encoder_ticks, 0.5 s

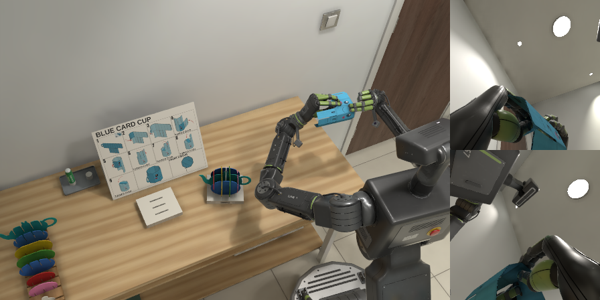R joints 49 13 -27 69 -25 89 60, 462 -11 378, -7 99 12, -66 -14 74, 0, tips 15 41 124, 23 55 126, 6 54 126, -10 43 56, -22 42 51. L joints 51 30 -51 78 11 63 80, 490 35 384, -14 -98 14, -12 -12 -99, 0, tips 15 -41 124, 24 -50 126, 7 -52 124, -10 -41 57, -22 -41 52. Torso joints 421. Base. Camera -552 822 1643, 59 -20 -79, -28 -96 3
2603,2196,1736,2835,1764,3057,2733,0,15,41,124,23,55,126,6,54,126,-10,43,56,-22,42,51,2626,2386,1466,2941,2170,2766,2959,0,15,-41,124,24,-50,126,7,-52,124,-10,-41,57,-22,-41,52,421,0,0,2048

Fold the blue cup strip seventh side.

2604,2196,1737,2834,1764,3058,2732,19,15,29,124,24,65,125,7,65,125,-10,40,63,-21,40,57,2626,2386,1465,2941,2170,2766,2959,0,20,-78,103,18,-31,116,4,-35,114,-11,-42,56,-22,-42,51,421,0,0,2048
